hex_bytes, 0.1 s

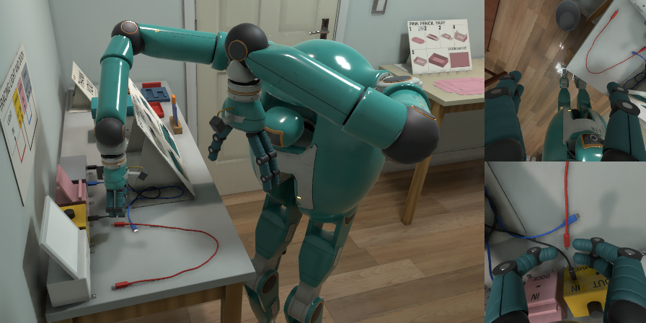R -301 703 920, 0 100 0, 5 0 -100, 20, tips 0 -19 129, 12 18 130, -12 18 130. L 14 422 698, 0 100 0, -76 0 66, 126, tips 0 75 145, 12 -74 147, -12 -74 147. Base. Camera 757, 2 51 86, 100 -4 0

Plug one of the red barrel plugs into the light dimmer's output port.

800801827800800800D72800800800800800800800800800800800800800800800000800800800800800800800800800800800800
